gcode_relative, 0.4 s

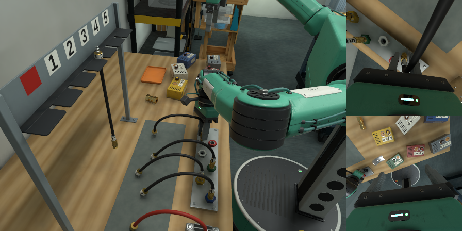R 570 -75 1116, 0 0 -100, 0 -100 0, 110. L 476 295 836, -7 30 -95, 57 -77 -28, 29. Camera 380 922 1450, 25 -72 -64, -93 -35 4

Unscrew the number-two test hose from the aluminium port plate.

T1 G91 G1 X0.6 Y-0.2 Z-0.3
T2 G91 G1 X0.6 Y0.4 Z-0.4 A-0.1 B0.0 C-0.1 S29.6
